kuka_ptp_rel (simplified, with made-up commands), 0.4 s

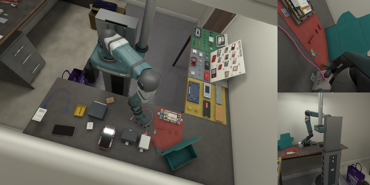R joints -49 73 122 -61 -36, 345 315 76, 42 -5 -91, 23 97 5, 17, tips 17 25 106, 17 69 108, 7 44 74. Torso joints 869. Base. Camera 591 208 1102, -45 2 -89, -22 97 14

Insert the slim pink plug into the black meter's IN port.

PTP_REL {A1 4.29, A2 4.65, A3 5.53, A4 -4.14, A5 24.07}
GRIP(16.5)
